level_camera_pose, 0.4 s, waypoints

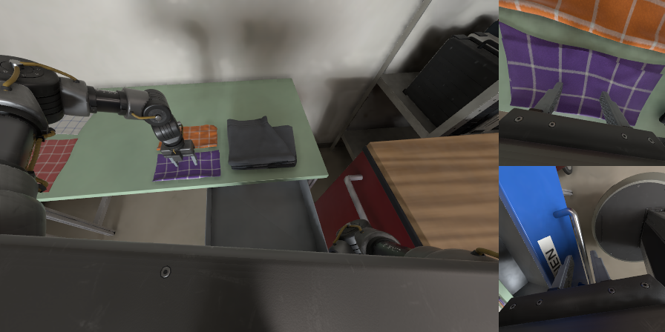R 79 718 -25, -5 90 44, 8 44 -89, 32. L -269 623 407, 0 100 0, 100 0 9, 70. Base. Head 3 58. Camera 1452, 0 85 53, 100 0 0
R520680244495590544508544411032 L433656352500600500600500509070 B500500500 E500500

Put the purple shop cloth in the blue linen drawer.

R520679243495590543508544410032 L433660352500600500600500509070 E499500
